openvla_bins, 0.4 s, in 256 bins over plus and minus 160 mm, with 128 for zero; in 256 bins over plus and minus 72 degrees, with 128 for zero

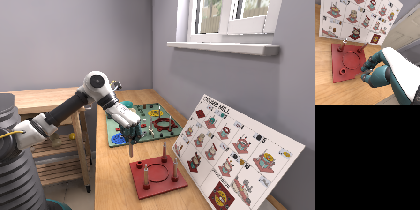R -96 122 597, 0 93 36, 95 12 -29, 6, tips 15 36 125, 24 54 126, 7 58 125, -10 43 57, -22 41 52. Base. Camera 490, 1 -93 -36

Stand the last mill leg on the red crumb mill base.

146 150 160 129 133 130 0 128 128 128 128 128 128 128 128 128 128 128 128 128 128 128 128 128 128
